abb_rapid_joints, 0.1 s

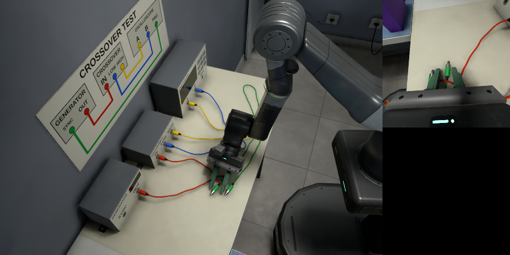R joints 12 63 106 -89 -43 -166, 555 49 16, 28 63 -72, 92 -40 1, 29. Torso joints 512. Camera 522 497 938, 12 -59 -80, -99 -8 -9
MoveAbsJ [11.9,63.4,106.5,-88.5,-42.7,-165.9], vmax, fine, tool0;
g_MoveTo 28.5;
Set_torso [512.0];

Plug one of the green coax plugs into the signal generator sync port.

MoveAbsJ [11.8,63.4,106.3,-88.7,-42.7,-165.6], vmax, fine, tool0;
g_MoveTo 18.5;
